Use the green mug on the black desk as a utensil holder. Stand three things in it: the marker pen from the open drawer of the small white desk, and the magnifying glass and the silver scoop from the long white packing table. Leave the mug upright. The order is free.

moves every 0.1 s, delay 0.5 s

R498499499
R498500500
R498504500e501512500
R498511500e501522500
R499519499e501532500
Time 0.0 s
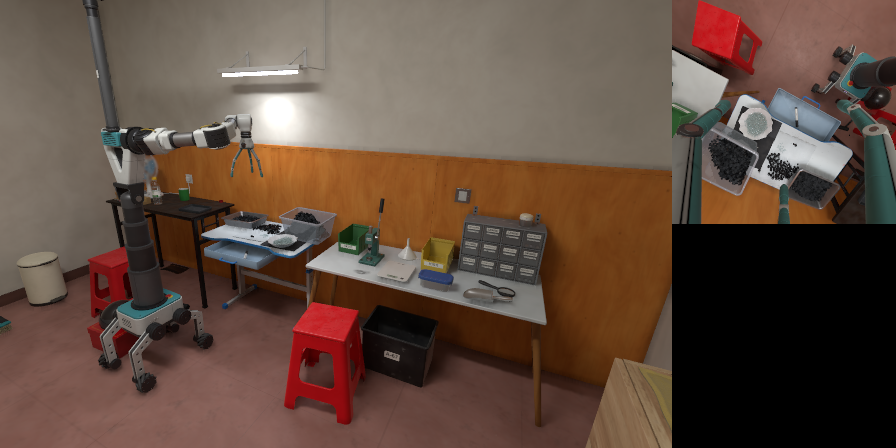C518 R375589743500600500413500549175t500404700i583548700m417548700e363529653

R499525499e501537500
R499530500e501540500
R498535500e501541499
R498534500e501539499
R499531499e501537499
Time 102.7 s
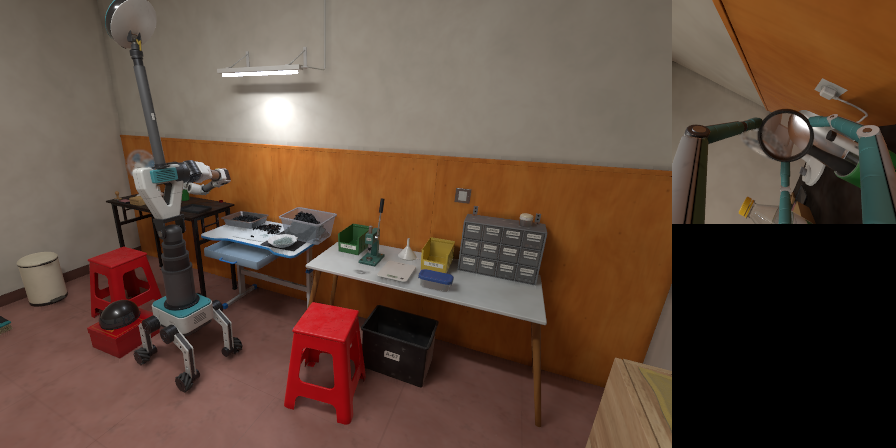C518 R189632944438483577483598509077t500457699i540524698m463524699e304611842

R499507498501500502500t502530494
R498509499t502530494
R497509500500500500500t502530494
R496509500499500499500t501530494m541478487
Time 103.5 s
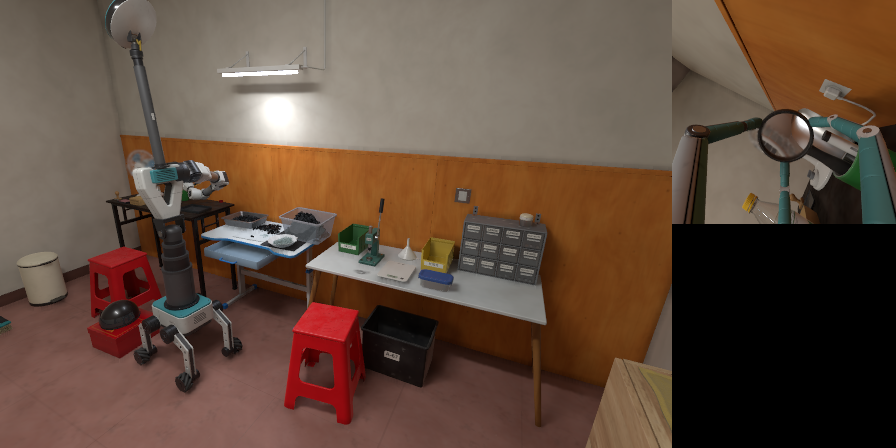C518 R190635942440472575474595515077t500457699i540525698m462523699e300616841

Rt501532494i451475484
Rt501532494
Rt501532494
R498505498500500499500t501532494m541481488
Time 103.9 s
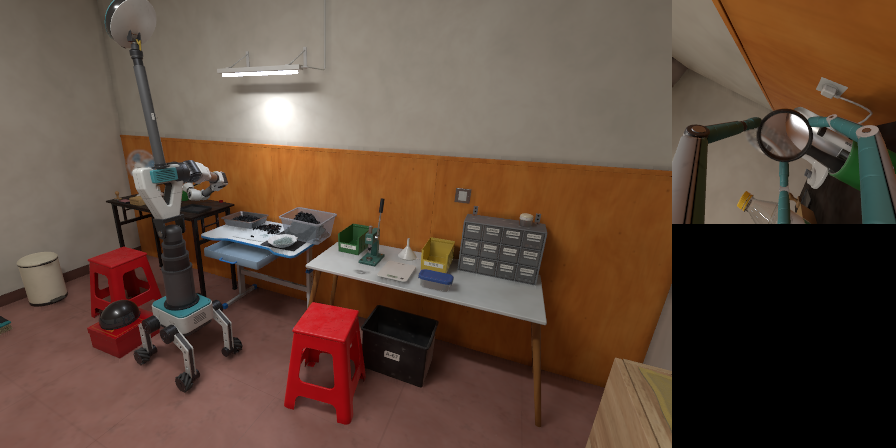C518 R189637943440473575475596514077t500455699i539523698m462522699e299617841

R497506497500500498500t501533494i451474484
R496508497500499497500t501533494
R496507497500499497500t501533493i452475484
R496507497t501533493
R496506497501499498500t501533494
Rt501532493i453476485
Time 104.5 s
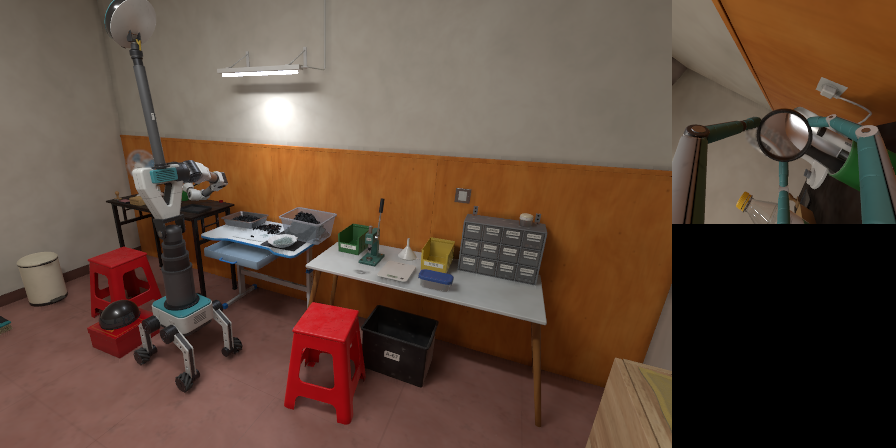C518 R189637943440473575476596514077t500455699i539523698m462522699e298617841

Rt501533493
Rt501533493
Rt501532494
R500500498499500500500t501532493
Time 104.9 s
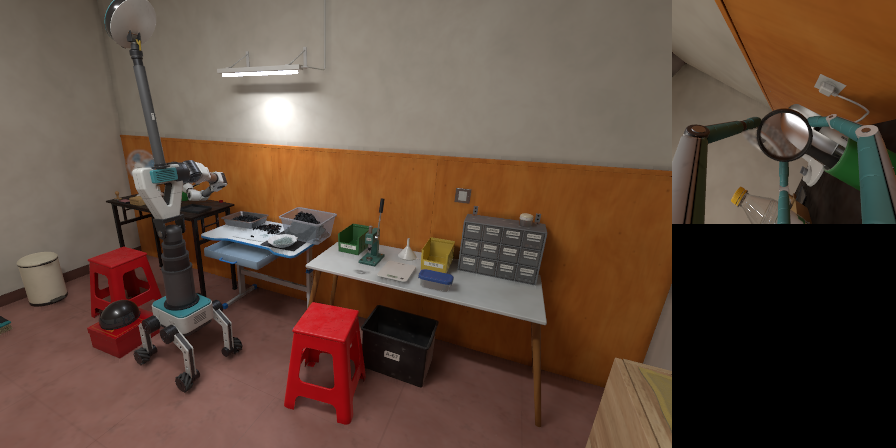C518 R187639943439474575478596515077t500455699i540523698m462522699e297618841

Rt502532493
Rt502532493
Rt502532493
R500499497t501516498i475487496m521490496
R500497497t500500501i500500501m500500501
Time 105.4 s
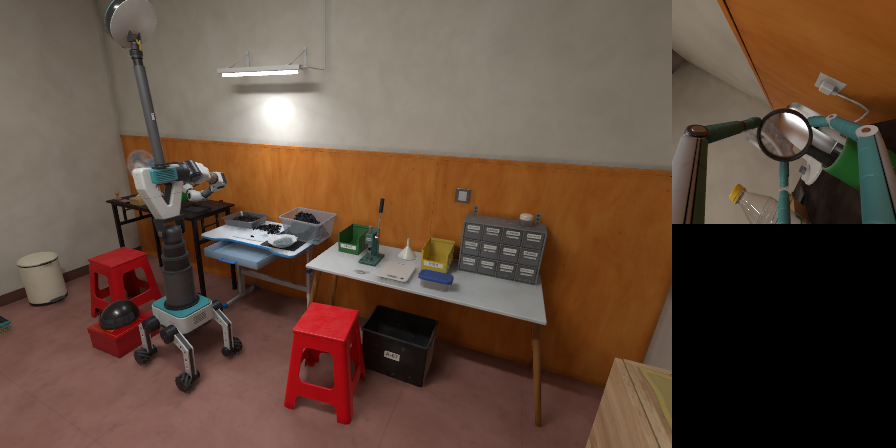C518 R187640942438474574479597516077t500455699i540523698m462522699e297618841

R500496498t500499500i501500500m499500500
Rt500499500i501501500m499501500
R505495494t500499499m498501499
R511494486t500498500i501501500m498501500
R517493477500499499500t500492500i506504500m491504500e524488500
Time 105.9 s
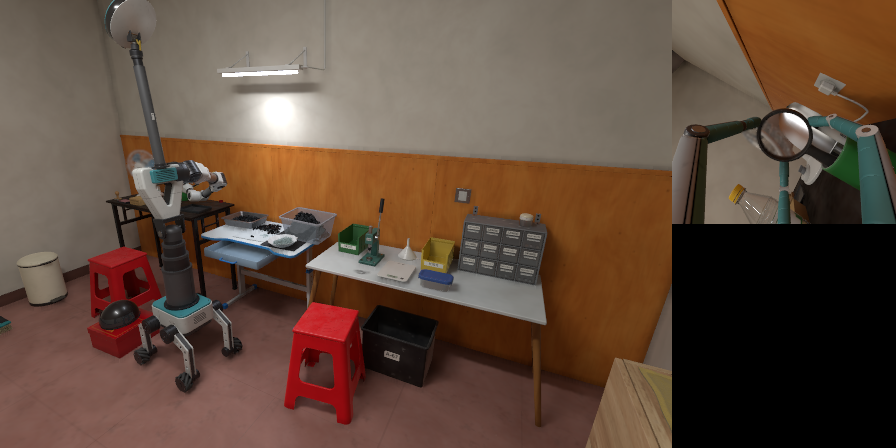C518 R187640942438475574479597516077t500455699i540523698m462522699e297618841

R519491472500498499500i507504500e528483500
R518487465498494497500i506503500
R514482457496489495500i502501501m499501501
R512475451494485493500i499499501
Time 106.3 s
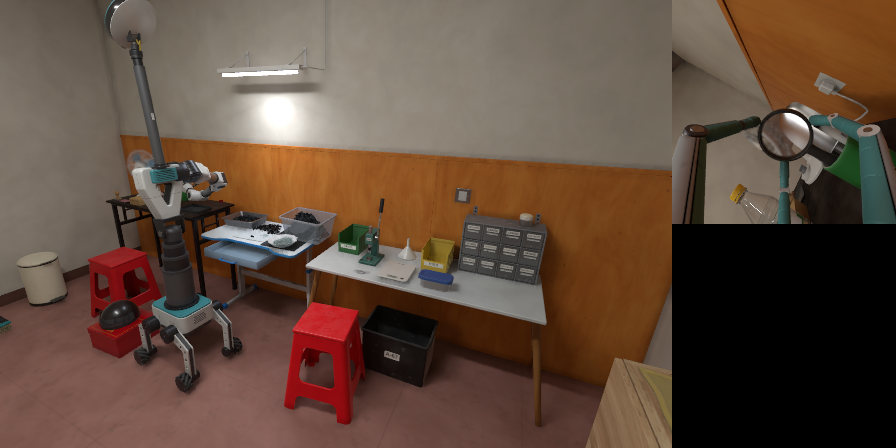C518 R187640942438475574480597515083t500453699i543525699m459524699e298617841

R510472446493482491500i497499500m501500500
R508473449493483491500
R507477457494485492500
R504484469496489495500
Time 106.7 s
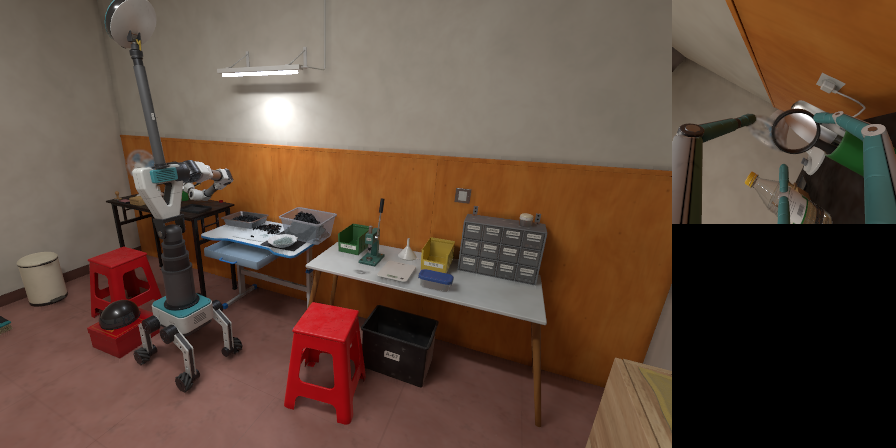C518 R193637932435478572481597513100t500445699i551529699m452528699e308612841

R502490483498494497500
R500496492499497499500
R500498497
hold
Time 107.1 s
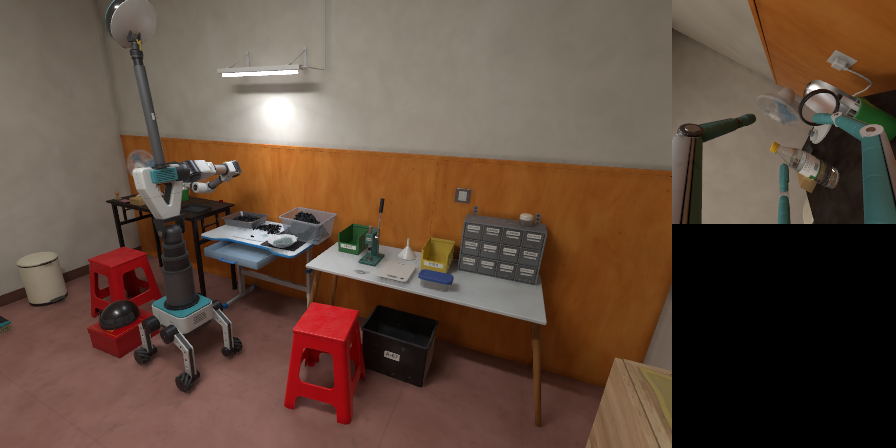C518 R195630917422489562488599503098t500445699i548528699m452528699e324597839

hold
R497493501501504500500
R494489505502508500500
R490484510504514500500
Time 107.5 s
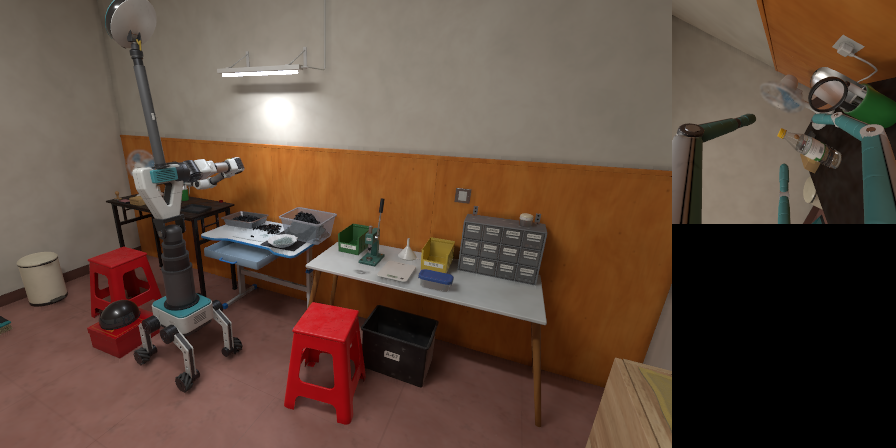C518 R195627909416495555493600498097t500445699i548528699m452528699e330591836

R489482514504518500500
R486481519505520500500
R483483523504519500500
R480488526504515500500
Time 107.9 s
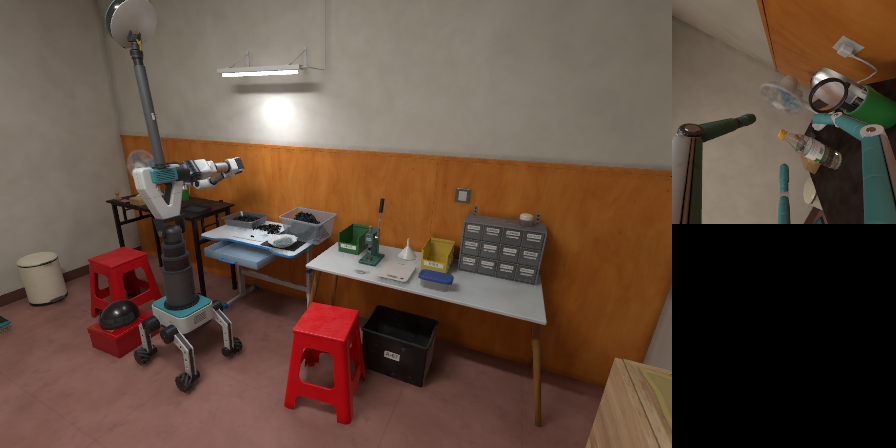C518 R195626909417495556493600498097t500445699i548528699m452528699e330591836

R479494527502510500500
R480498525501506500500
R483500522
R488501514
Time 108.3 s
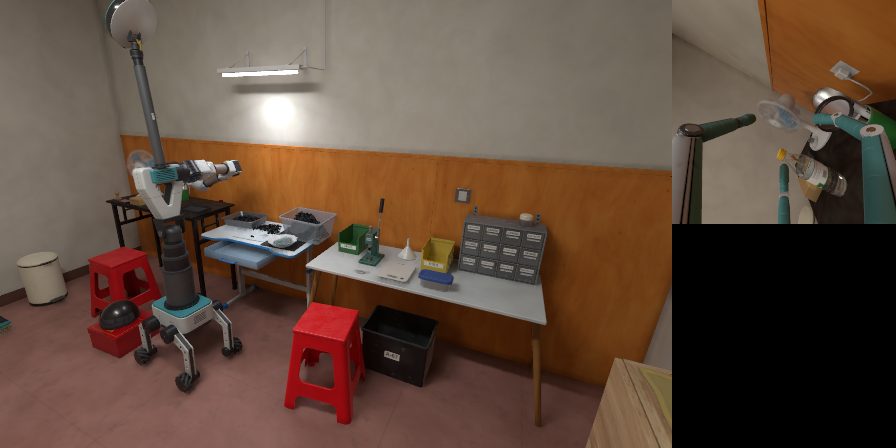C518 R192620916430492571493600505097t500445699i548528699m452528699e325596838

hold
hold
hold
hold
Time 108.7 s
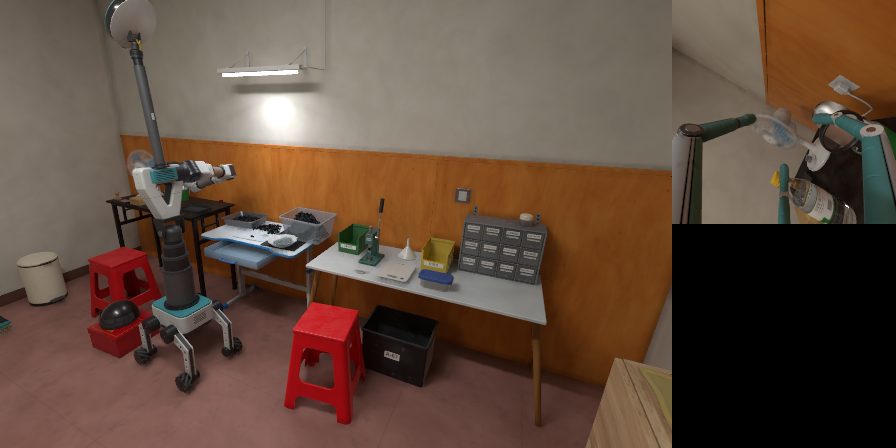C518 R185619926438490578494600508097t500445699i548528699m452528699e314603841

hold
R499503500
R498508501
R497511502
R497510501
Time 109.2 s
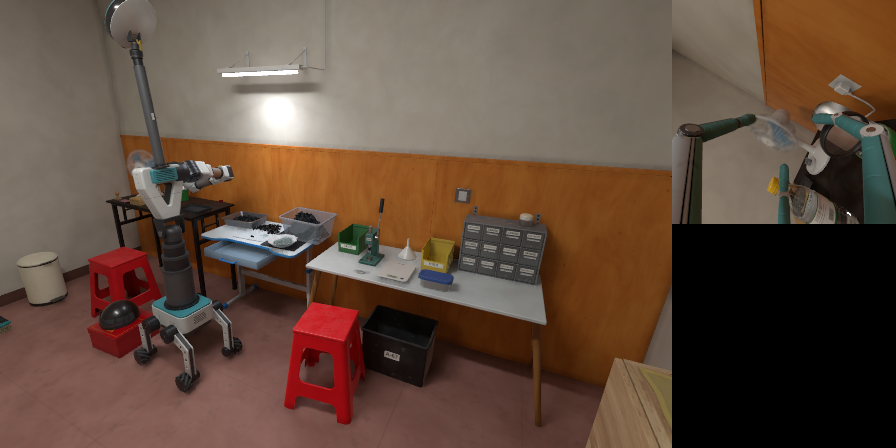C518 R183620929439490578494600508097t500445699i548528699m452528699e310606842

R497509501
R497510501
R497511501i501502501
R497510501500500500500i502504501e492503501
R498507500i503506501
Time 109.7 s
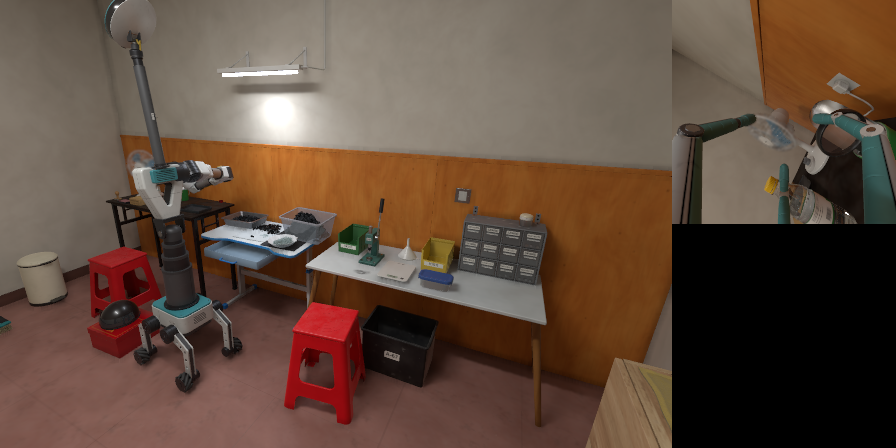C518 R183622930439490578494600508097t500445699i548528699m452528699e309607842

hold
Ri500501500
Ri499499499
hold
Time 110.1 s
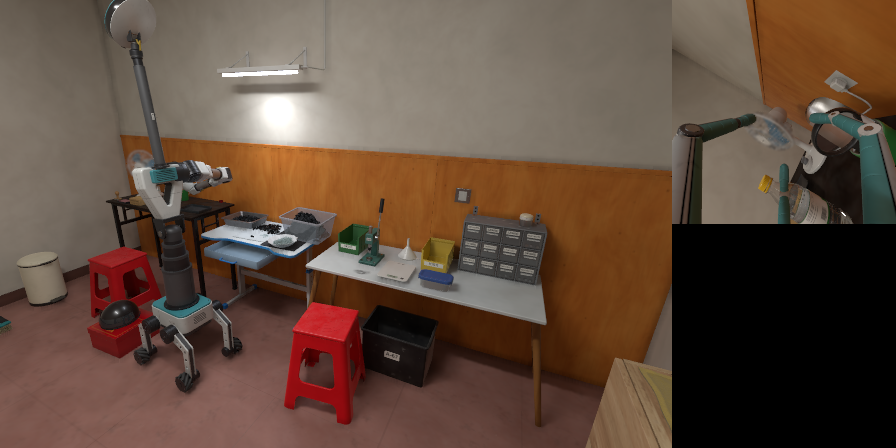C518 R182625931439490579494600508095t500445699i546523699m452528699e307609842

Ri500499500
R503494496
R507486491
R514481483
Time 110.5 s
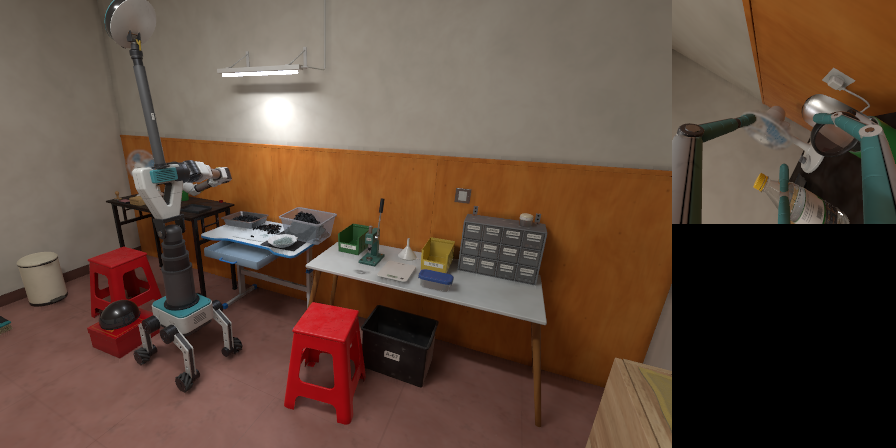C518 R181628931439490578494600508098t500445699i548529700m452528699e306609842

R520481474
R527485466
R533487458
R533490458
R529491463
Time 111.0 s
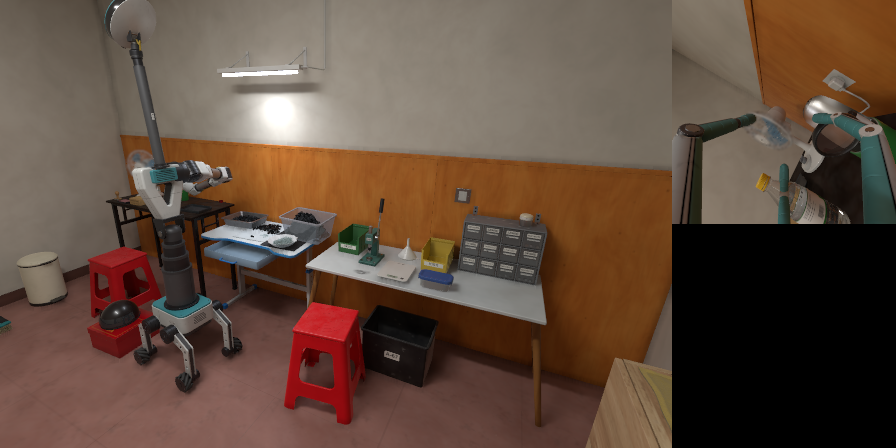C518 R182626930439490579494600508097t500445699i548528700m452528699e307608842

R519494474
R510496485
hold
hold
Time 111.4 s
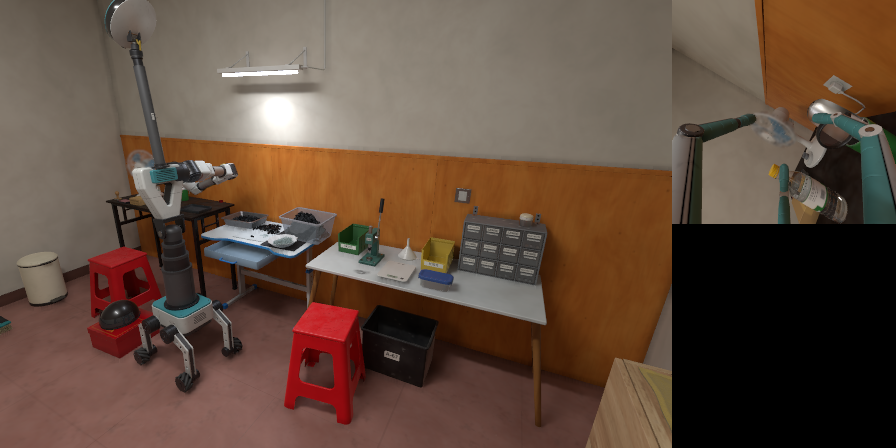C518 R191621918439490579494600508097t500445699i548528700m452528699e317602840

hold
hold
hold
R500498499
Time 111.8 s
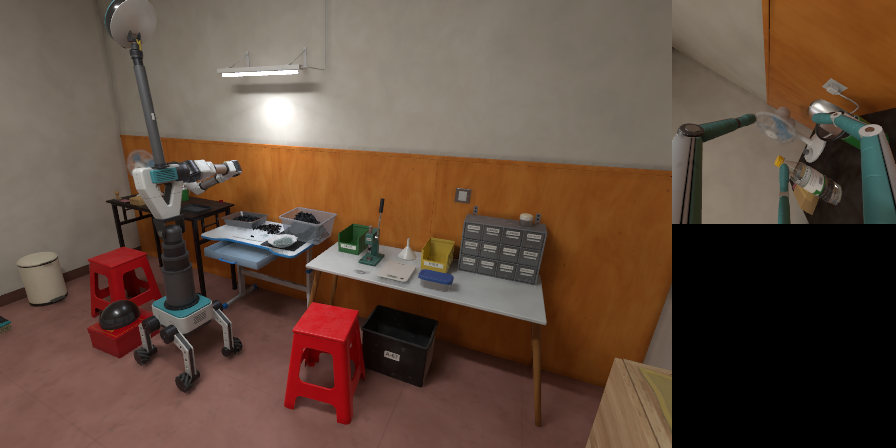C518 R198620910439490579494600508097t500445699i548528700m452528699e325596838

hold
R500498499
hold
hold
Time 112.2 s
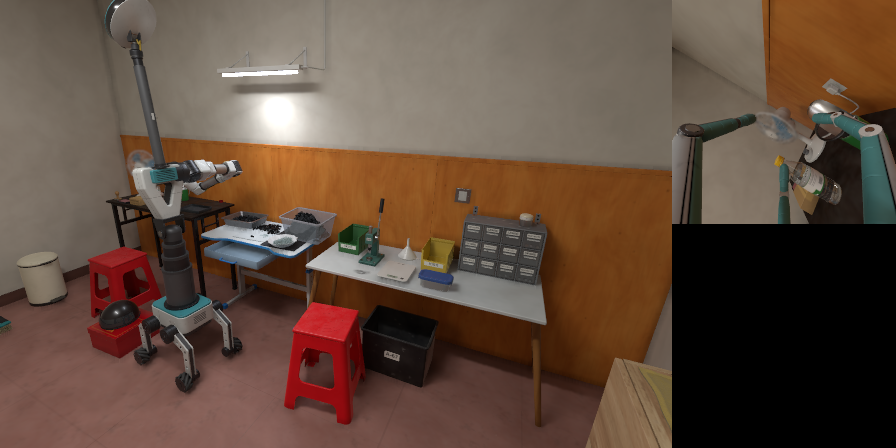C518 R198620910439490579494600508097t500445699i548528700m452528699e325596838

hold
hold
hold
hold
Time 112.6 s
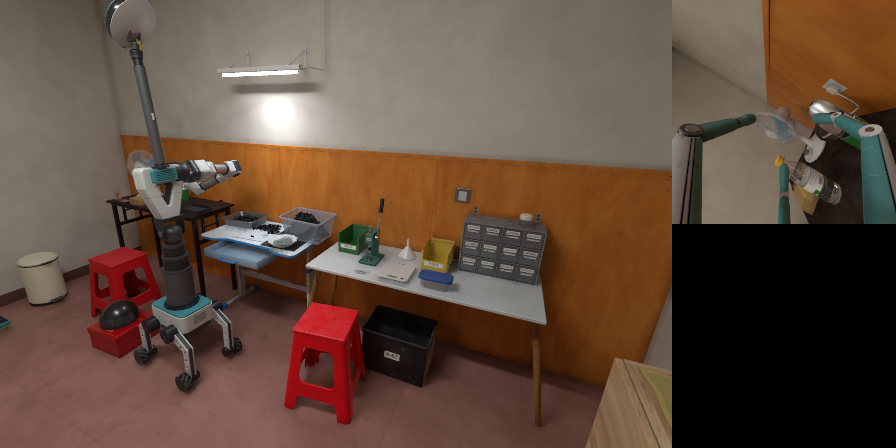C518 R198620910439490578494600508097t500445699i548528700m452528699e325596838

done
